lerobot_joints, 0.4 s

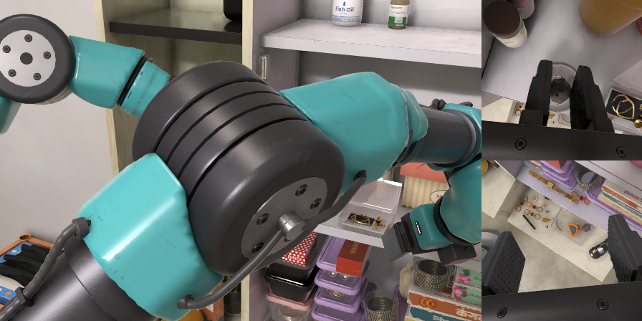R joints 1 43 66 22 57 -79, 774 -241 1035, 27 61 -75, 91 -42 -1, 80. L joints -26 55 77 -71 57 102, 811 8 1036, 55 38 -74, 57 -82 0, 21. Camera 174 -567 1444, 58 71 -40, 78 -63 0
{"right_j1.pos": 1.1, "right_j2.pos": 43.1, "right_j3.pos": 65.8, "right_j4.pos": 22.3, "right_j5.pos": 56.9, "right_j6.pos": -79.2, "right_grip.pos": 85, "left_j1.pos": -26.3, "left_j2.pos": 55.4, "left_j3.pos": 76.6, "left_j4.pos": -70.9, "left_j5.pos": 57.0, "left_j6.pos": 101.5, "left_grip.pos": 22}

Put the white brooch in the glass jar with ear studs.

{"right_j1.pos": 1.1, "right_j2.pos": 43.1, "right_j3.pos": 65.8, "right_j4.pos": 22.3, "right_j5.pos": 56.9, "right_j6.pos": -79.2, "right_grip.pos": 85, "left_j1.pos": -26.0, "left_j2.pos": 55.7, "left_j3.pos": 76.2, "left_j4.pos": -71.1, "left_j5.pos": 56.9, "left_j6.pos": 101.4, "left_grip.pos": 19}
